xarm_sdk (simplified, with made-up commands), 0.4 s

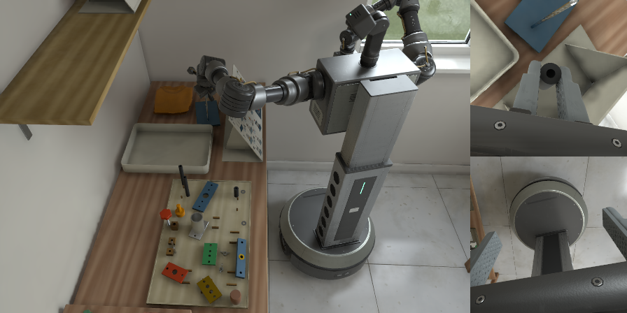R 377 -86 994, 0 0 -100, 0 -100 0, 110. L 264 609 1073, 53 -8 -84, 37 -88 31, 18. Base. Camera -1050 735 2063, 67 -12 -73, -20 -98 -2
right.set_servo_cartesian([377.3, -86.3, 994.4, 180.0, 0.0, 0.0])
right.set_gripper_position(850)
left.set_servo_cartesian([264.0, 609.4, 1072.9, 159.7, -26.1, 32.0])
left.set_gripper_position(142)
base.move(0.0, 0.0, 0.0)

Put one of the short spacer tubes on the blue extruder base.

left.set_servo_cartesian([313.6, 613.1, 1080.4, 168.0, -37.3, 14.0])
left.set_gripper_position(120)
